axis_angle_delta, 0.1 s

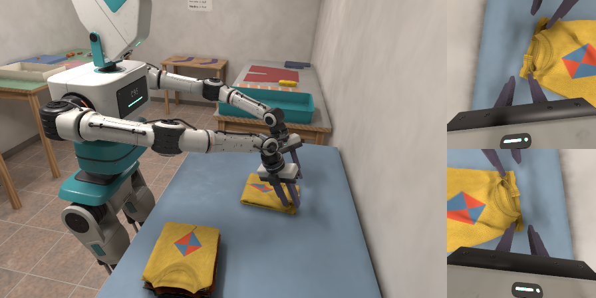R 722 -42 48, 42 12 -90, 85 -39 35, 36. L 732 118 48, 42 -13 -90, -85 -39 -34, 36. Base. Camera 639 -863 691, -17 86 -49, 98 21 3

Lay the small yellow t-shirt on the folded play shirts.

right position: 0.0 -0.2 0.5; rotation: 0.45 0.11 -0.88 3.4; gripper: 3.9
left position: 0.0 0.2 0.5; rotation: -0.45 0.04 0.89 3.4
base: 0.0 0.0 0.0
